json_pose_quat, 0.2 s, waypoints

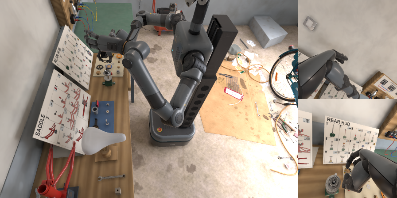R 593 -38 979, 13 30 -94, 88 -47 -3, 9, tips 17 28 107, 25 62 110, 6 44 69, -13 41 61. L 548 169 1321, 39 -91 -16, -92 -38 -8, 96, tips 17 13 122, 29 -106 123, 6 -107 125, -18 -107 121. Base. Camera 404 876 1754, -9 -60 -79, -100 6 7
{"right": {"position": [0.593, -0.038, 0.979], "rotation": [0.099, -0.845, -0.507, -0.134], "gripper": 0.009, "thumb": [0.017, 0.028, 0.107], "index": [0.025, 0.062, 0.110], "middle": [0.006, 0.044, 0.069], "ring": [-0.013, 0.041, 0.061]}, "left": {"position": [0.548, 0.169, 1.321], "rotation": [0.335, 0.617, -0.445, 0.556], "gripper": 0.096, "thumb": [0.017, 0.013, 0.122], "index": [0.029, -0.106, 0.123], "middle": [0.006, -0.107, 0.125], "ring": [-0.018, -0.107, 0.121]}, "base": [0.000, 0.000, 0.000]}

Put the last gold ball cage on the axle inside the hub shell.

{"right": {"position": [0.586, -0.020, 0.990], "rotation": [0.102, -0.834, -0.526, -0.132], "gripper": 0.005, "thumb": [0.018, 0.029, 0.106], "index": [0.025, 0.058, 0.108], "middle": [0.006, 0.044, 0.068]}, "left": {"position": [0.549, 0.169, 1.321]}}
